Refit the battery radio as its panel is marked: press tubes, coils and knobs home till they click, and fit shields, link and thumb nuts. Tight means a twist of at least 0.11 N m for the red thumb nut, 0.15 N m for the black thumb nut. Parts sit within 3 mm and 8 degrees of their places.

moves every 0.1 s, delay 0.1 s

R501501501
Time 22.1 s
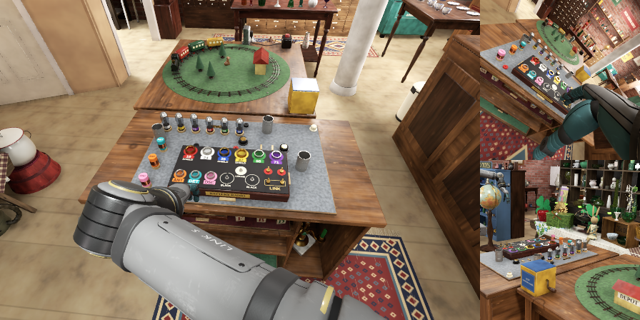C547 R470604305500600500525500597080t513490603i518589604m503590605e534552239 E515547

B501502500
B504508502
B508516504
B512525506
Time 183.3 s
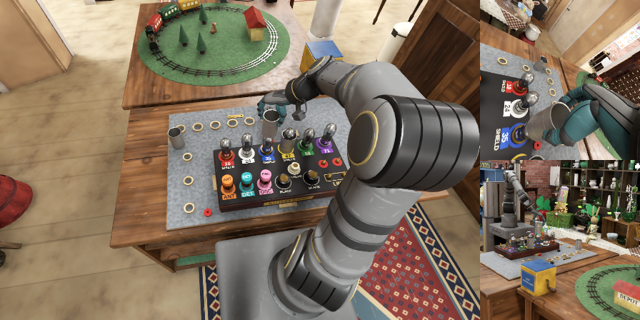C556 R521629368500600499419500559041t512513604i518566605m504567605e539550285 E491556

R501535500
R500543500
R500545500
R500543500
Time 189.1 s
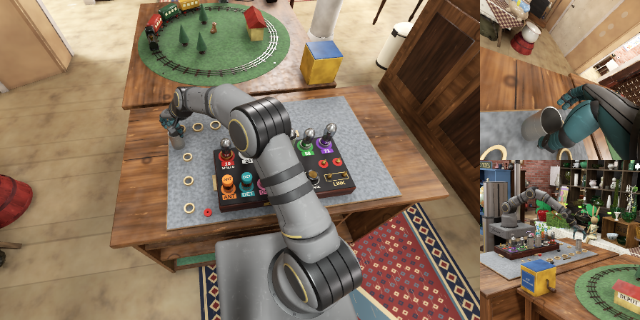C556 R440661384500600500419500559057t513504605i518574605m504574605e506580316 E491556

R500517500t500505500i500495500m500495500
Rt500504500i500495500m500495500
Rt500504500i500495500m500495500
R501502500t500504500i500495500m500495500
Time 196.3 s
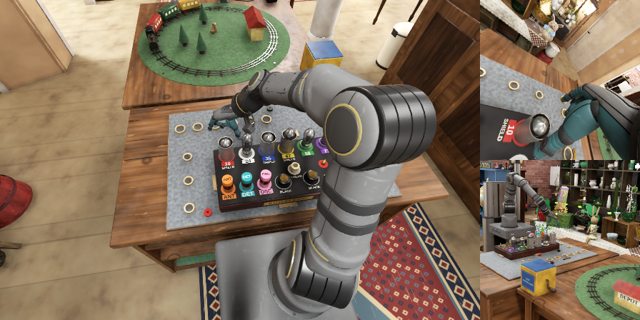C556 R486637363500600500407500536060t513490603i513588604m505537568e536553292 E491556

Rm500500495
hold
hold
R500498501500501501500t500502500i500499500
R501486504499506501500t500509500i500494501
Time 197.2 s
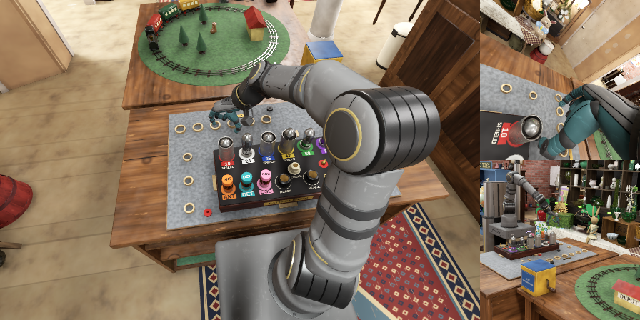C556 R487630367498600498412499548036t513506596i513573599m505537563e535552292 E491556

R508524549497522502500t500510496i500490494
R508534547497522502500t501510499i501490497
R508540545498522502500t501504500i501495500
R507542544498522503500i500495500
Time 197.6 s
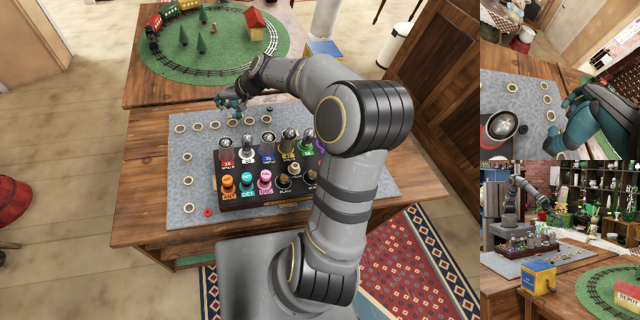C556 R489636382495600495426500567019t514517591i514562591m505537563e534559303 E491556

R507543543499522503500i501495500
R507543543499522503500
R508543543499521503500t500503500i500498500
R508542543499522503500t500502500
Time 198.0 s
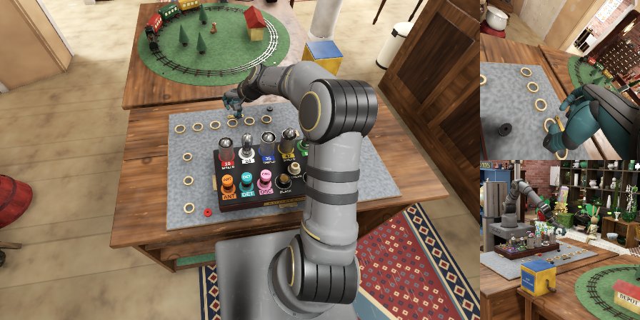C556 R491649396491599494445500583017t514518591i515557592m505537563e531569314 E491556

R508542543499522503500t500504498i500495498m500500499
R507542543499522503500t500501500i500499500m500499500
R507542542499521503500t500503499i500497499m500500499
R506539538500519503500t500501501i500502501m500500501
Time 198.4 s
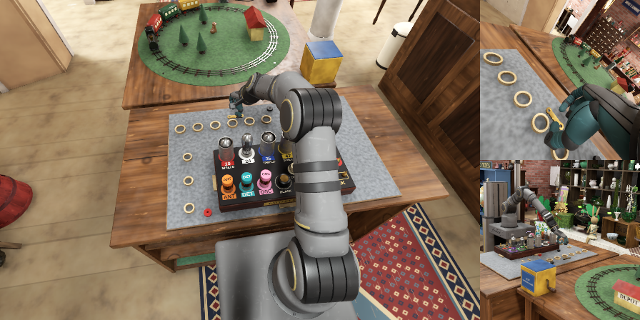C556 R494663410486599495467500594012t514521590i515555591m505536562e525582323 E491556

R505533533500517503500
R504523522
hold
R501505504501502500500
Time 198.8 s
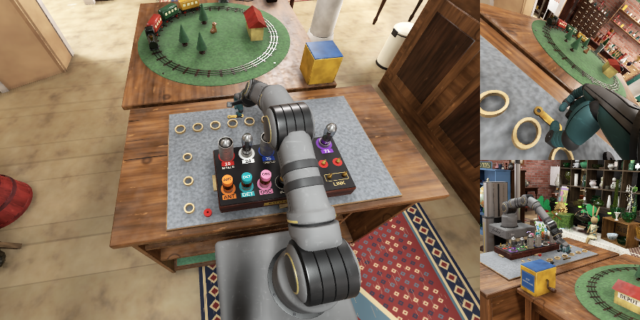C556 R495672420482598497483500599011t514522591i515556592m505537563e522594327 E491556

hold
hold
hold
R502505501499503506500
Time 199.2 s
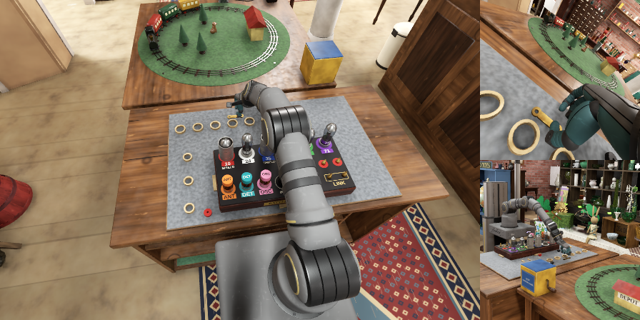C556 R495673421482598498484500599011t514522591i515557592m505537563e521594327 E491556

R503510503498506512500
R504516503498506512500
R503518502
R501520500
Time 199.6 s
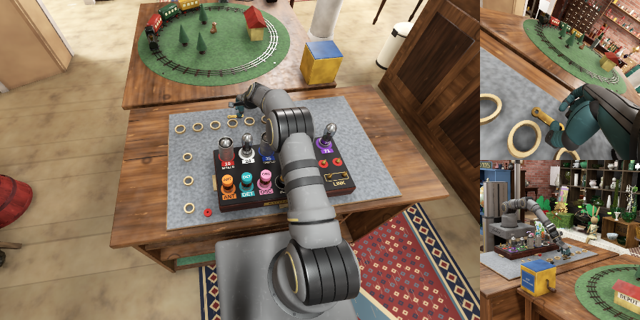C556 R495676422472596497490500599012t514522591i515557592m505537563e525597329 E491556

R500518500500500501500
R500515500
R501510500
R501506500
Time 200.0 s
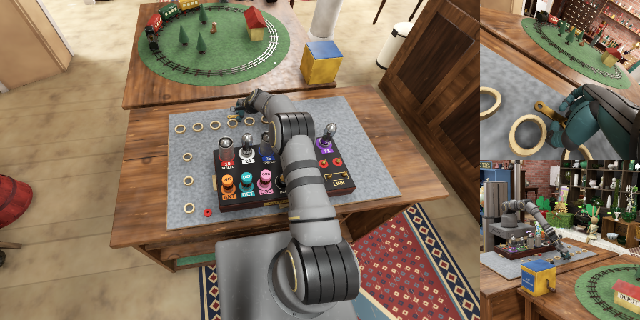C556 R495681422471596497490500600012t514522591i515557592m505537563e526601330 E491556

hold
hold
Rt500505500i500495500
hold
hold
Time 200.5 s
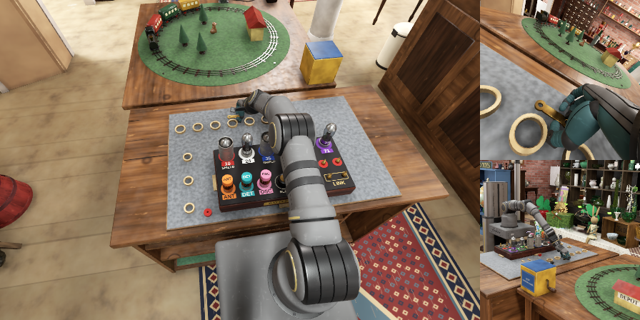C556 R495681422471596497490500599010t515523590i515555591m505537563e526601330 E491556

Ri501495500
R500505501
Ri500495500
Rt499504500i500495500
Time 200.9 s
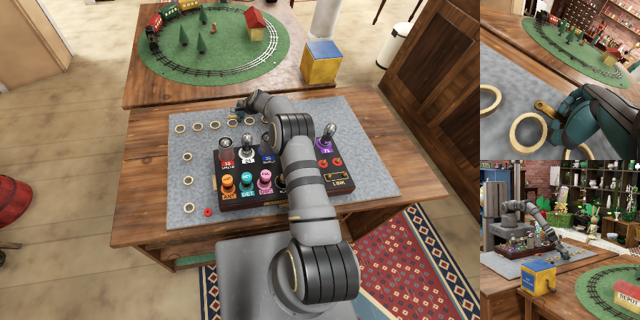C556 R495681422471596497490500600006t515525590i516550591m505537563e526601330 E491556

Ri500495500
Rt499500500i500499500m500500499
Rt500503499i501497498m500500497
hold
Rt500504499i501496498m500500497
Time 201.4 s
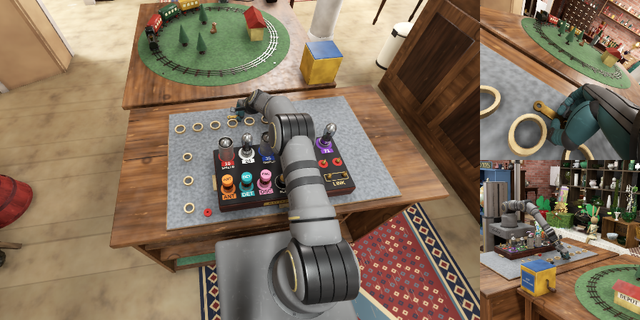C556 R495681422471596497490500600004t515526590i516548591m505537560e526601330 E491556

Rm500500497
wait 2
R500501500m500500497
R501497500500500500500
R501493500
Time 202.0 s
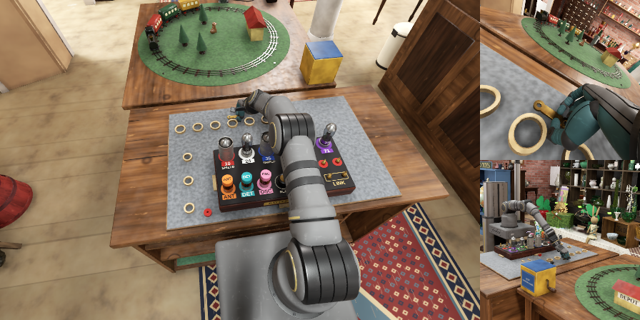C556 R495681422471596497490500600004t515526590i516548592m505537556e526600330 E491556

R501489500m500501499
R501486500t500502499i500498499
R500486500m500500501
R500489500
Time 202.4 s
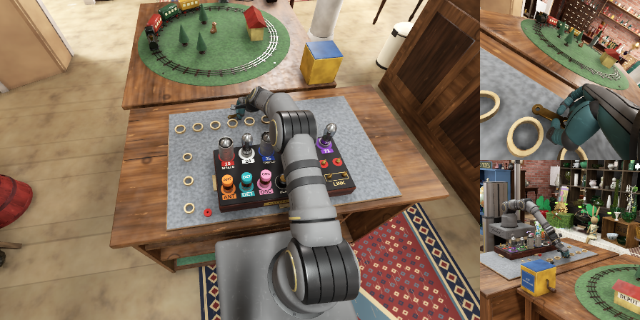C556 R496677422471596497490500600004t515526591i516548592m505537555e526597329 E491556

Rm500500502
hold
hold
hold
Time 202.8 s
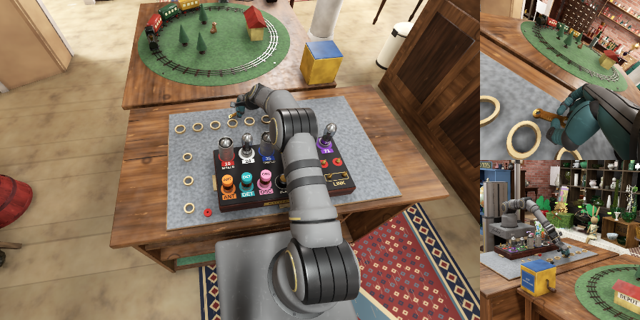C556 R495675422471596497490500600004t515526591i516548592m505537557e526596329 E491556

R503505502
R506510503
R508514504
R507515504
R505513503
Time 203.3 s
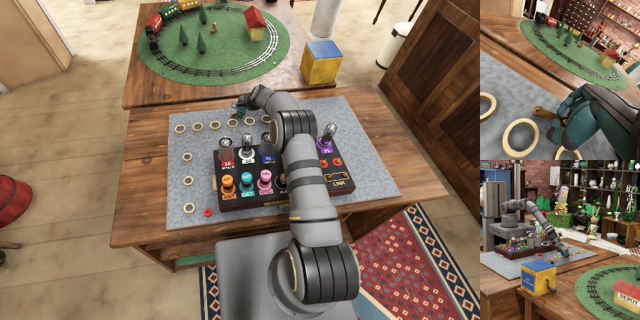C556 R497678423471596497490500600004t515526591i516548592m505537557e527600330 E491556

R504511503
R502508502
R502506501
Rt500501500i500499500
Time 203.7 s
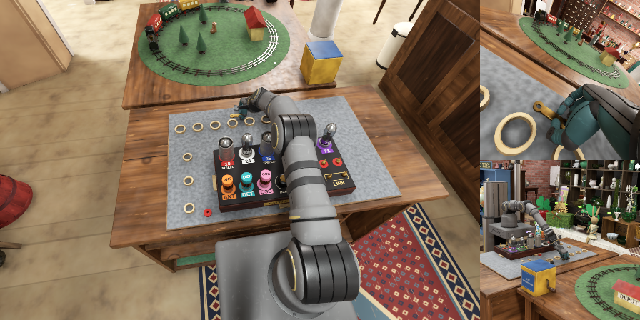C556 R498681424471596497490500600004t515526590i516548591m505537557e527602330 E491556

R501504500t500499500i500501500
R501503500t500498500
R500502500t500497500i500502500
R500500500t499497500i499503500
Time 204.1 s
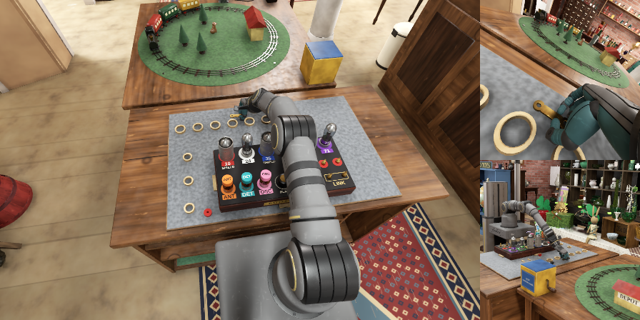C556 R498681424471596497490500600006t516525590i516549591m505537557e527602330 E491556

Rt499494500i499508500m500500501
R500499500m500499503
R500499500t499499500m500499504
R499497499t500502500m500500504
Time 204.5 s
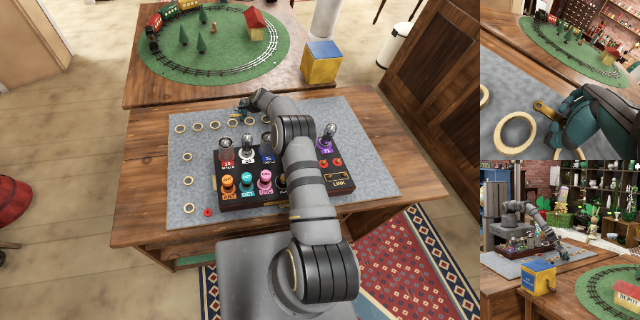C556 R498681424471596497490500600014t515519590i515556591m505537559e527602330 E491556

R498496499
R495496499
R494497499m500500501
hold
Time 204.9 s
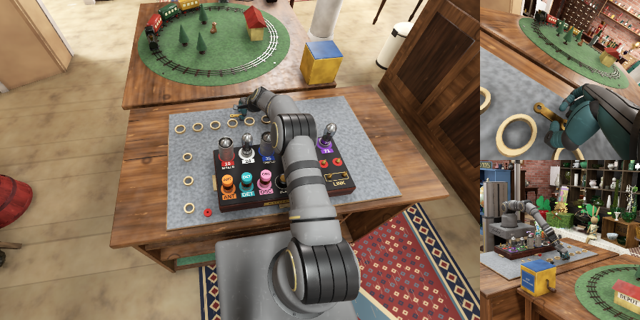C556 R497679423471596497490500600013t515522590i515557591m505537562e526601330 E491556

R497500500
hold
hold
hold
